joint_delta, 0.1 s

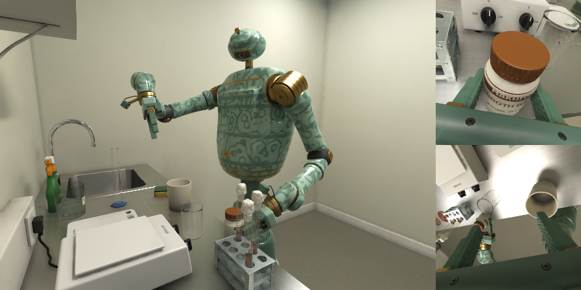R joints 70 17 -53 90 -143 125 32, 457 -22 322, -6 37 -93, -19 -92 -36, 79. L joints -35 5 18 111 -112 37 -83, 316 301 42, 87 -26 -41, -28 -96 0, 61. Torso joints 511. Camera 697 823 406, -52 -84 -15, -85 53 0

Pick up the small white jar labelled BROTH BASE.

R506500495499506500665500 L489504503531457514545490 T498
